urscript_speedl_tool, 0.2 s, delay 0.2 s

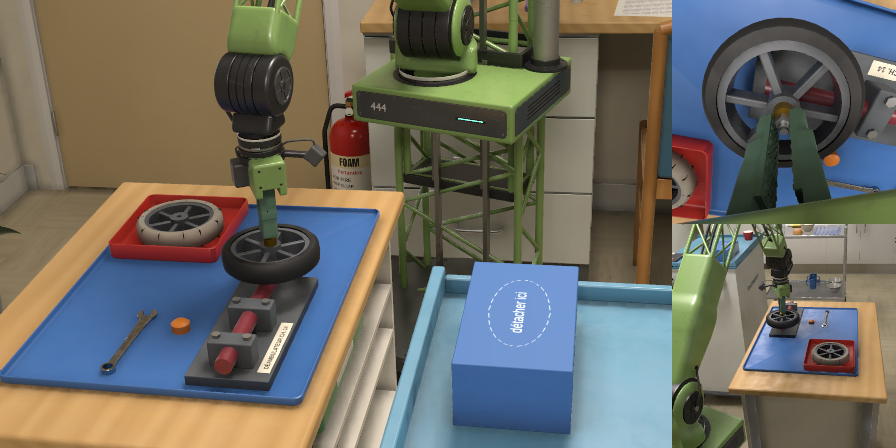R -148 751 1507, 0 100 0, 26 0 -96, 12. Base. Camera 1600, -3 44 90, 100 6 0

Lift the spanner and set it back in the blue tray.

speedl(in_tool([0.000, 0.000, 0.000, 0.00, 0.00, 1.56]), a=5)
rq_move(232)
set_base([0.000, 0.000, 0.00])
